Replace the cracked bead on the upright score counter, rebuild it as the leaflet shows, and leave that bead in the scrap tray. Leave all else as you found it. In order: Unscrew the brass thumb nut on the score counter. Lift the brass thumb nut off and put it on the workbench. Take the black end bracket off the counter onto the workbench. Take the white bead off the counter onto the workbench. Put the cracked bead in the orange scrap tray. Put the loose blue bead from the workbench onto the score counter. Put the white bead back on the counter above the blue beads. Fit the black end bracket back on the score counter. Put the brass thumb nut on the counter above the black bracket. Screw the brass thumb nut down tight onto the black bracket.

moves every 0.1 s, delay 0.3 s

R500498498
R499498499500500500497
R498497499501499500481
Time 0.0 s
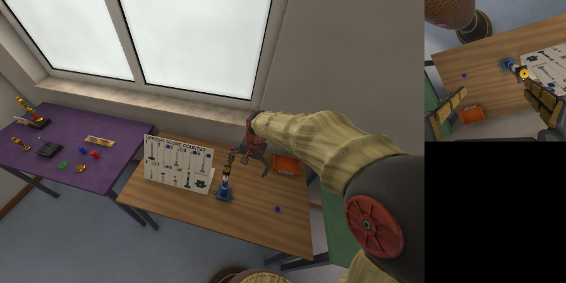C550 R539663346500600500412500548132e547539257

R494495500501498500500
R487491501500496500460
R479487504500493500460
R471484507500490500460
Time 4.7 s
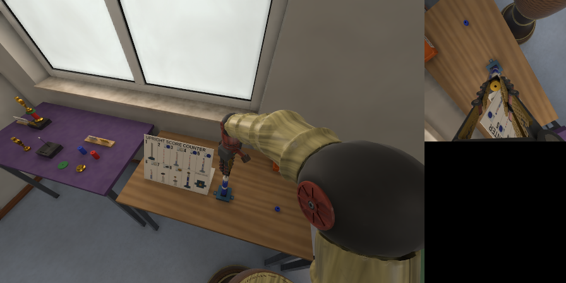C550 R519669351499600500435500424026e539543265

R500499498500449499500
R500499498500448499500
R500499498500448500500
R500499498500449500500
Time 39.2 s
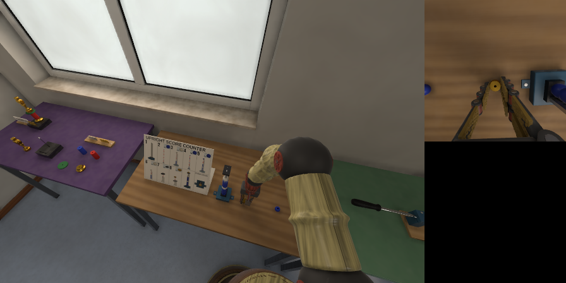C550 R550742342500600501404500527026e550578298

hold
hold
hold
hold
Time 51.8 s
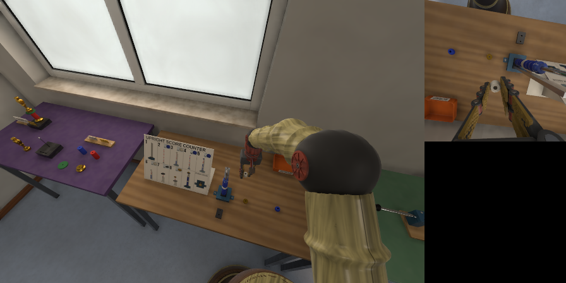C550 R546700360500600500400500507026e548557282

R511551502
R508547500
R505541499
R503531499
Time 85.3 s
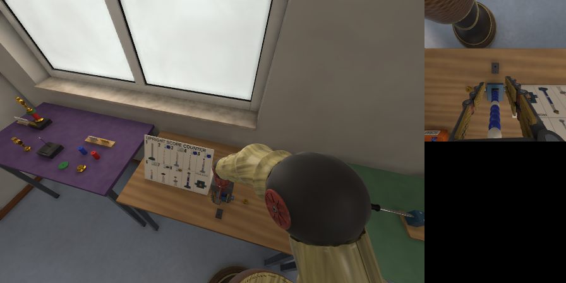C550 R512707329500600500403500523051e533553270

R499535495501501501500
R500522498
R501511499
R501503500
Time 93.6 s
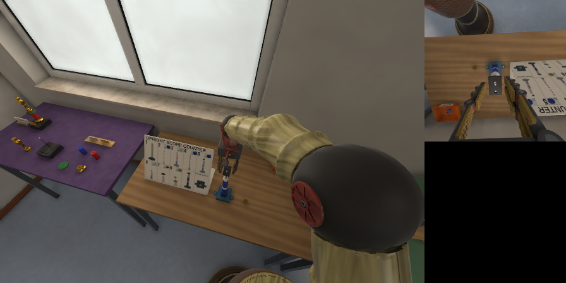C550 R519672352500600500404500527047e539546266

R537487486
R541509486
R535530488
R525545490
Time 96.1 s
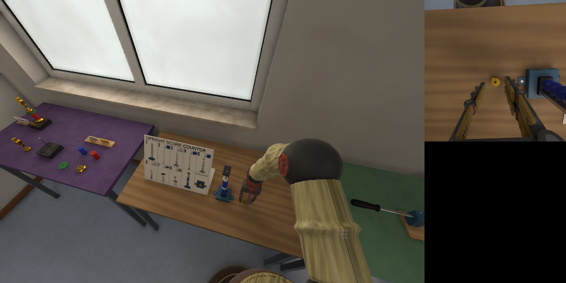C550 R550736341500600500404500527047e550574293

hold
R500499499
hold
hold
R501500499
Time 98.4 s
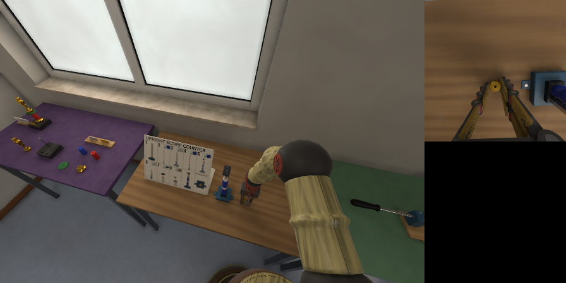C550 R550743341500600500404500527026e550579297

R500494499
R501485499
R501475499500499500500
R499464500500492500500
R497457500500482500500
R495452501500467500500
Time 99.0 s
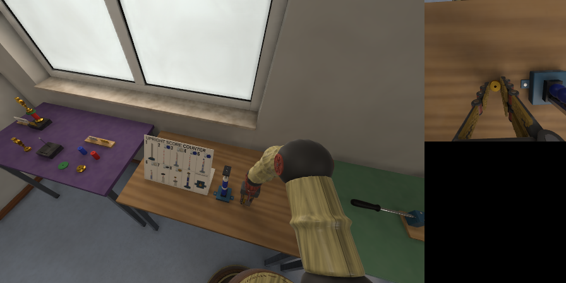C550 R550741341500600500404500527026e550577295

R494451501499455500500
R493451503499449500500
R493452502499448500500
R492451502500447500500
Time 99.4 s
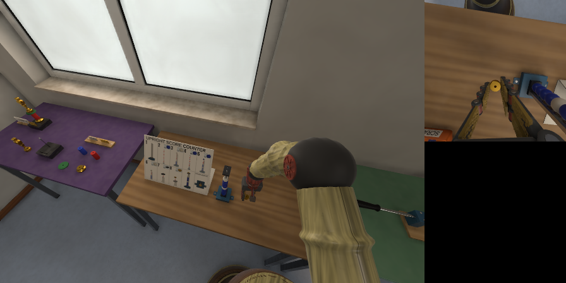C550 R548725341500600501400500501026e549566286

R492451502500447499500
R492451501500447499500
R492451502499448500500
R492451502499448500500
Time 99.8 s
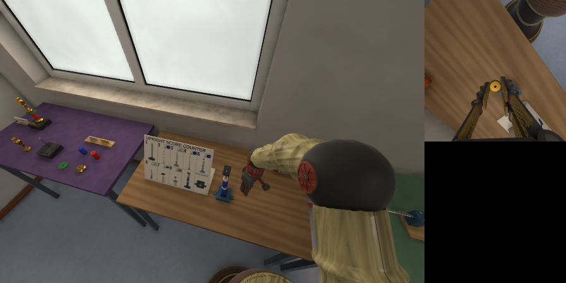C550 R545705343499600501426500433026e548555275

R491453503499447500500
R487457503499447500500
R483460505500448500500
R478464506500448500500
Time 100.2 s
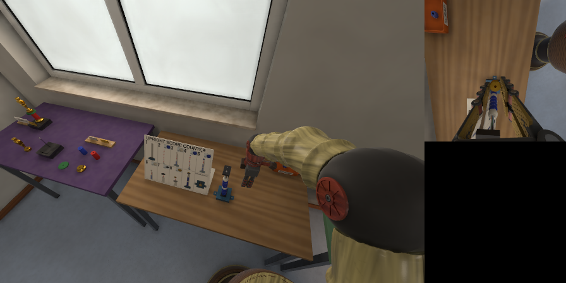C550 R542685344500600500493500400026e547546265

R473468507500448500500
R468474509500450500500
R467481509500453500500
R471494507499461500500
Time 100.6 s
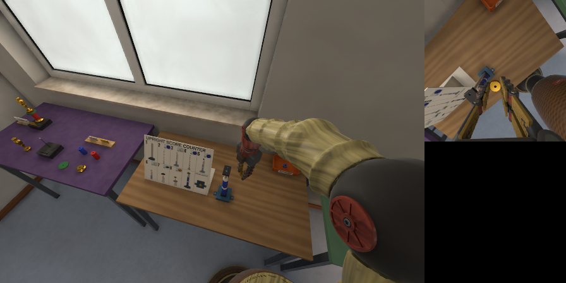C550 R535668346500600500564500423026e545542259

R479505505500471501500
R488512502500484501500
R496513500
R500509498
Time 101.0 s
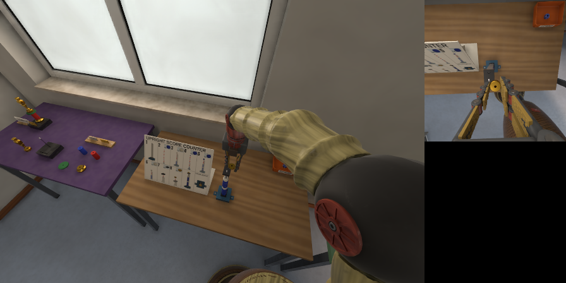C550 R522661350501600499598499480026e541542260

R501504498
R500500498
hold
hold
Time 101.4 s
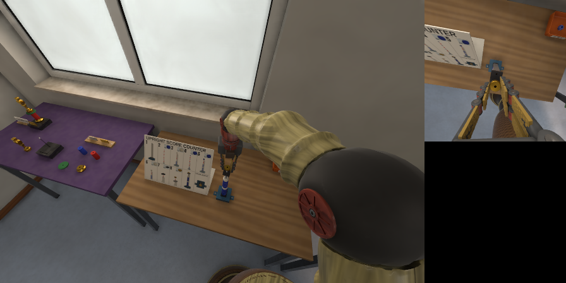C550 R519666351500600499600500494026e540544263

hold
R501500498
R501502498
R501505498501500500500
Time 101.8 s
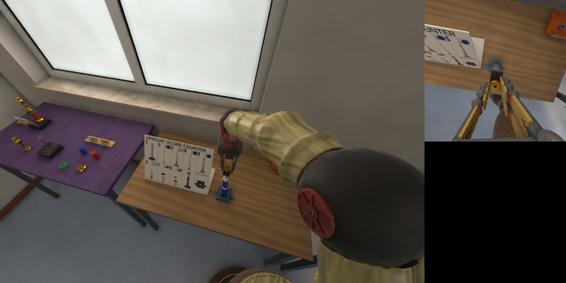C550 R519667351500600499600500494026e539544263

R501506499
R500505499
R501503499
R501502499
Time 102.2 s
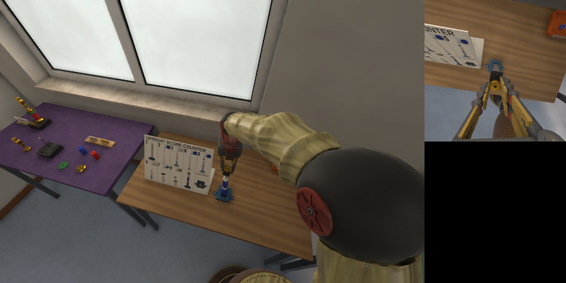C550 R519669351500600500600500494026e539545264

hold
hold
R501500499501523500500
R501500499501546500500
R501500499501556500500
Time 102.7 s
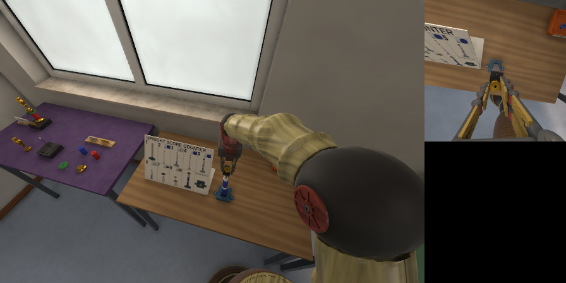C550 R519670351500600500600500494026e539545265

R501500499500556501500
R501500499500557501500
R501500499501557500500
R501500499501557500500
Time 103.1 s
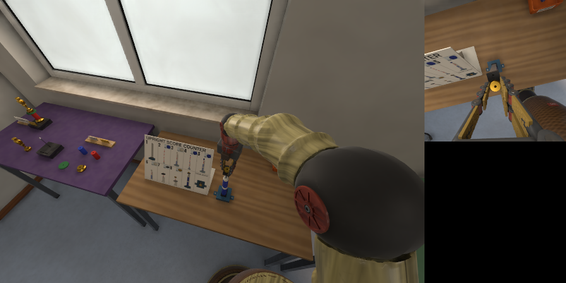C550 R519670351500600500584500445026e539545265

R501500499501557500500
R501500499501557500500
R501500499501557500500
R501500499501557500500
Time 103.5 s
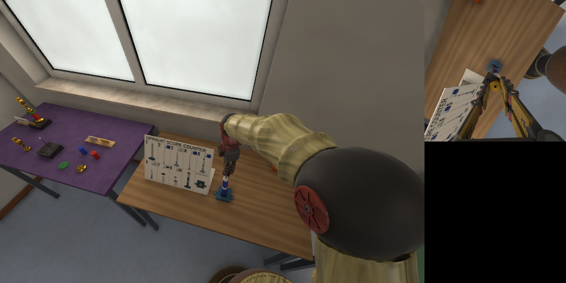C550 R519670351500600500517500401026e539545265

R501500499501557500500
R501500499501557500500
R501500499501557500500
R501500499501557500500
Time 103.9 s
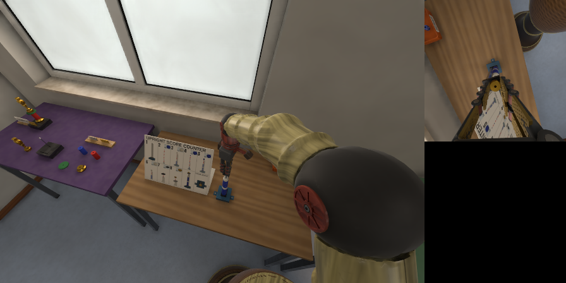C550 R519670351500600500440500420026e539545265

R501500499501557500500
R501500499501557500500
R501500499501557500500
R501500499501557500500
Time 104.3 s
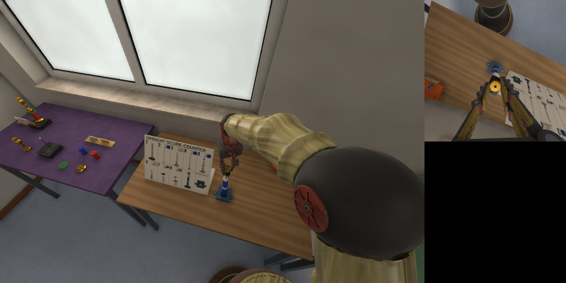C550 R519670351500600499401500490026e539545265

R501500499501557500500
R501500499501557500500
R501500499501557500500
R501500499501557500500
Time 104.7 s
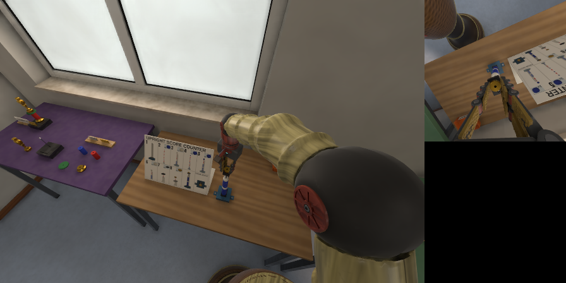C550 R519670351500600499425500566026e539545265

R501500499501557500500
R501500499501557500500
R501500499501556500500
R501500499501552500500
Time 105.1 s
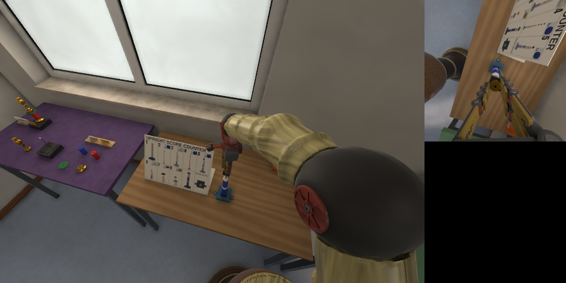C550 R519670351500600499497501600026e539545265

R501500499500546500510
R501500499500532500509
R501500499501518500500
R501500499501508500500
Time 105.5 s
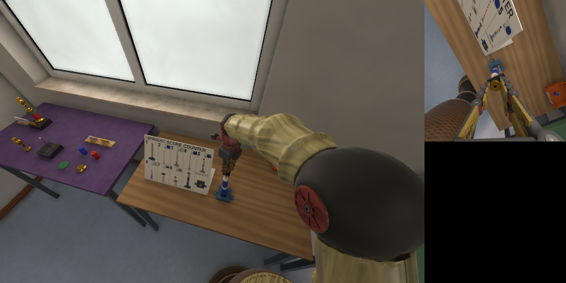C550 R519670351500600500569501572026e539545265

hold
hold
hold
hold
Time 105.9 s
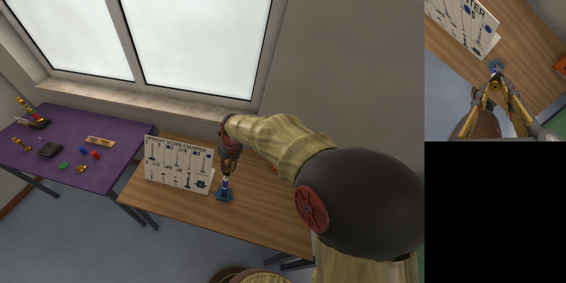C550 R519671351500600500588501547031e539545265

hold
hold
R501498499500477500500
R501498498500454499500
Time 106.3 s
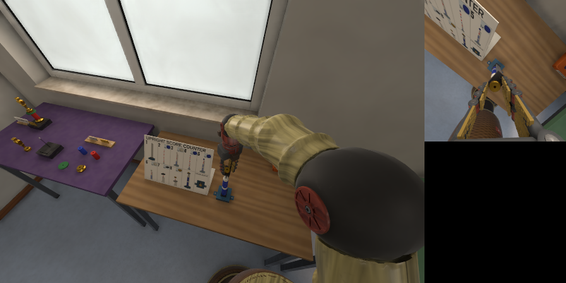C550 R519671351500600500588500547035e539545264

R500498498500444499500
R500498498500444500500
R500498499500444500500
R501498499500444500500
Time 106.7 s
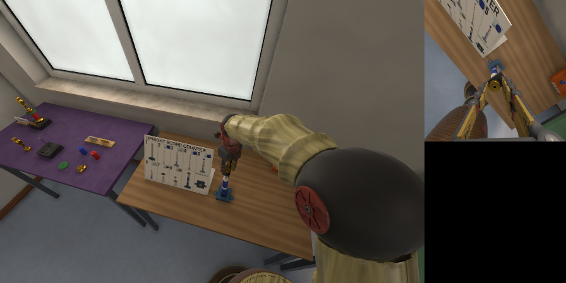C550 R519671351500600500569500572035e539545264

R501498499500443500500
R501498498500443500500
R500498498500443500500
R500498498500444500500
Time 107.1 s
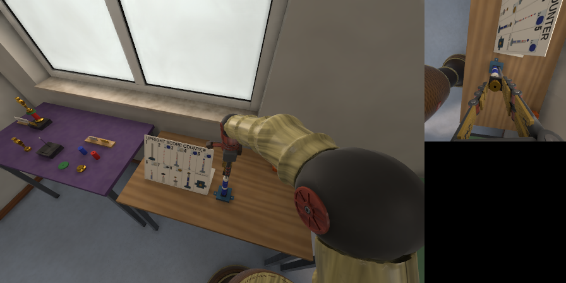C550 R519671351500600500495500600035e539545264

R500498499500444500500
R501498499500443499500
R501499499500443499500
R500499498500444500500
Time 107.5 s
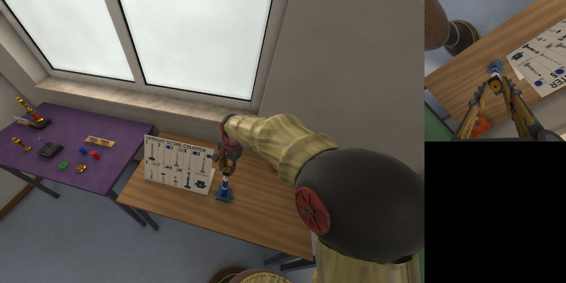C550 R519671351500600500423500564035e539545264

R500498498500444500500
R501498498500443500500
R501498499500443500500
R501498499500444500500
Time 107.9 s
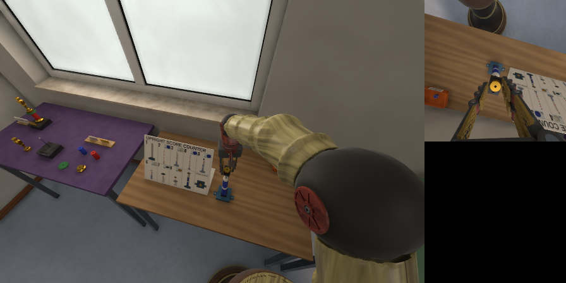C550 R519671351500600500401500486035e539545264

R500498499500444499500
R500498498500443499500
R500498498500443500500
R501498498500444500500
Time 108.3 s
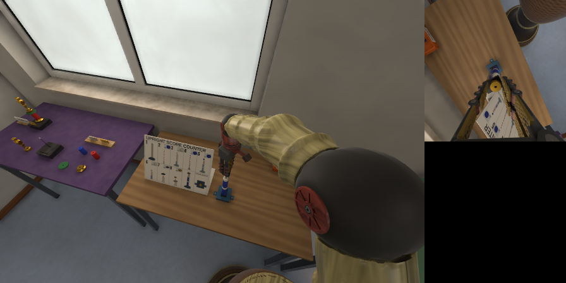C550 R519671351500600500443500418035e539545264

R501498498500444500500
R500498498500443500500
R500498499500443500500
R500498499500444500482
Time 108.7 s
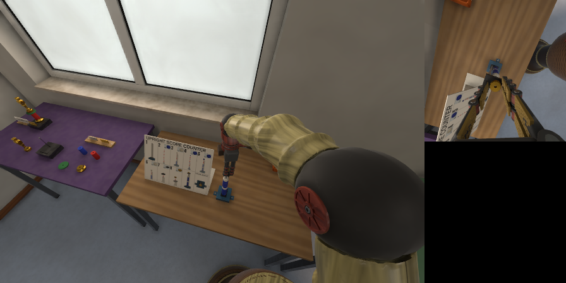C550 R519670351500600500521500402035e539545264

R501498498500444500500
R501498498500447500500
R501498498500466500500
R500498499500487500500
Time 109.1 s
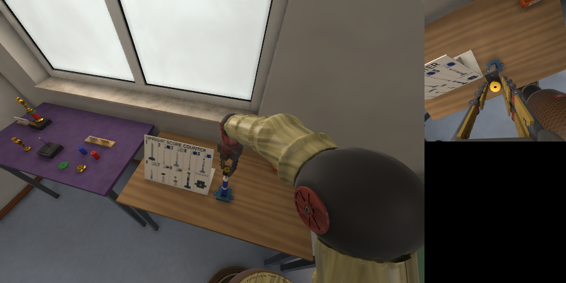C550 R519670351500600500586500450035e539545264

hold
hold
hold
hold
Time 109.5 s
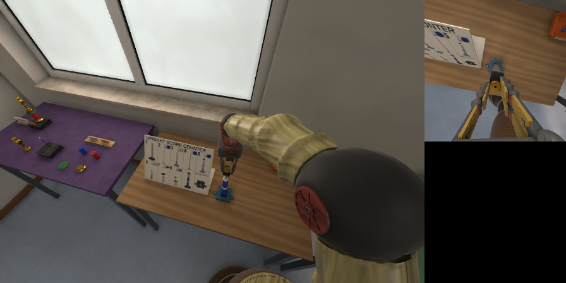C550 R519670351500600500600500498027e539545264

R501499498501523500500
R501499498501546500500
R501499498500556500500
R501499499500557500500
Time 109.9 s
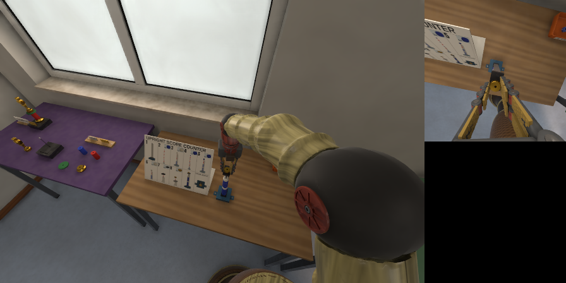C550 R519670351500600500600500498026e539545265

R501499498500557500500
R501499498500557500500
R501499499500557500500
R501499499501557500500
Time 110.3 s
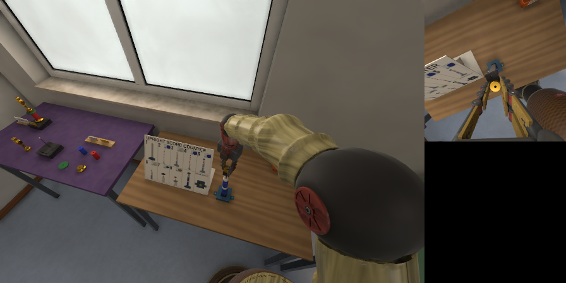C550 R519670351500600500573500432026e539545264

R501499499501557500500
R501499499501556501500
R501499499501556500500
R501499499500557500500
